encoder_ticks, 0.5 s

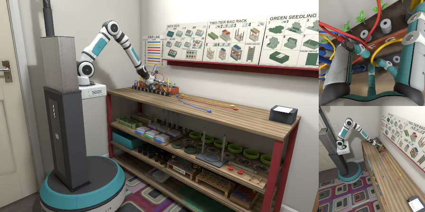R joints 6 32 113 139 18 26, 737 -12 843, 76 12 -64, -62 -17 -77, 23, tips 0 -21 133, 111 -36 131, 12 15 132, -12 15 132, -113 -36 129. Torso joints 563. Base. Camera -622 -1312 1173, 71 65 -27, 68 -74 2
2119,2411,3330,3631,2256,2345,23,0,-21,133,111,-36,131,12,15,132,-12,15,132,-113,-36,129,563,0,0,2048

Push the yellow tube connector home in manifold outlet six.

2121,2402,3334,3612,2250,2363,58,0,-31,133,114,-37,128,3,41,129,-3,42,128,-113,-36,129,563,0,0,2048
